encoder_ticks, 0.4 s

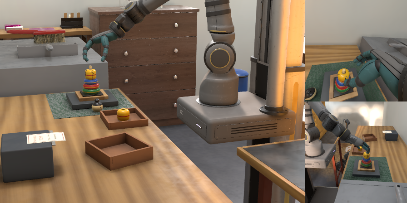R joints 25 -1 -17 122 61 35 -38, 447 -185 152, 34 44 -83, 79 -61 0, 52, tips 13 7 105, 20 72 105, 5 71 105. Torso joints 450. Base. Camera 727 1408 449, -28 -92 -27, -96 30 0
2334,2042,1854,3431,2738,2441,1617,52,13,7,105,20,72,105,5,71,105,450,0,0,2048

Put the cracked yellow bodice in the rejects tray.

2337,2047,1850,3433,2756,2442,1602,52,13,7,105,20,72,105,5,72,105,450,0,0,2048
